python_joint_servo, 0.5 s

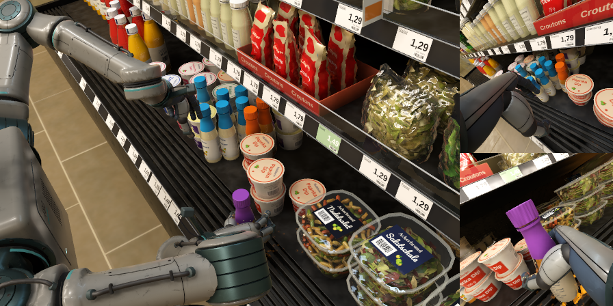R joints 89 14 43 113 -40 105 -9, 506 48 364, 63 68 -38, 76 -64 9, 51, tips 17 10 122, 19 76 123, 1 76 123, -13 76 120, -29 80 107. L joints 150 59 37 135 42 105 -84, 456 247 528, 15 -9 -99, -50 -86 0, 58, tips 15 -11 122, 24 -84 123, 7 -84 123, -8 -32 78, -18 -32 70. Torso joints 318. Camera 270 -617 1151, 22 74 -64, 91 -40 -14
right.servo_j([1.557, 0.250, 0.757, 1.976, -0.704, 1.841, -0.161])
right.gripper.move(0.051)
right.move_thumb(0.017, 0.010, 0.122)
right.move_index(0.019, 0.076, 0.123)
right.move_middle(0.001, 0.076, 0.123)
right.move_ring(-0.013, 0.076, 0.120)
right.move_little(-0.029, 0.080, 0.107)
left.servo_j([2.616, 1.034, 0.643, 2.360, 0.725, 1.834, -1.470])
left.gripper.move(0.058)
left.move_thumb(0.015, -0.011, 0.122)
left.move_index(0.024, -0.084, 0.123)
left.move_middle(0.007, -0.084, 0.123)
left.move_ring(-0.008, -0.032, 0.078)
left.move_little(-0.018, -0.032, 0.070)
torso.move(0.318)

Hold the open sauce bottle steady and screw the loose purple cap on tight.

right.servo_j([1.568, 0.280, 0.771, 2.020, -0.682, 1.844, -0.190])
right.gripper.move(0.090)
right.move_thumb(0.015, -0.008, 0.121)
right.move_index(0.021, 0.094, 0.122)
right.move_middle(0.003, 0.094, 0.123)
right.move_ring(-0.013, 0.094, 0.120)
right.move_little(-0.028, 0.093, 0.103)
left.servo_j([2.619, 1.034, 0.644, 2.360, 0.727, 1.836, -1.472])
left.move_little(-0.018, -0.032, 0.071)
torso.move(0.317)
